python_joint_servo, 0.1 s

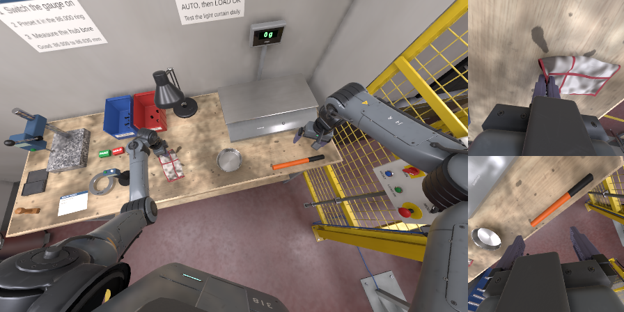R joints 96 21 -121 66 -66 16 137, 604 -216 268, 0 0 -100, 0 -100 0, 94. L joints 12 12 34 68 -35 -85 -50, 436 497 50, -1 -1 -100, -77 -64 1, 7. Torso joints 694. Base. Camera 214 15 902, 35 10 -93, 27 -96 0
right.servo_j([1.672, 0.374, -2.103, 1.150, -1.149, 0.283, 2.382])
right.gripper.move(0.094)
left.servo_j([0.212, 0.210, 0.586, 1.190, -0.613, -1.480, -0.879])
left.gripper.move(0.007)
torso.move(0.694)
base.move(0.000, 0.000, 0.000)

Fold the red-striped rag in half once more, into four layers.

right.servo_j([1.672, 0.374, -2.103, 1.151, -1.149, 0.283, 2.383])
left.servo_j([0.150, 0.137, 0.639, 1.390, -0.661, -1.543, -0.862])
left.gripper.move(0.008)
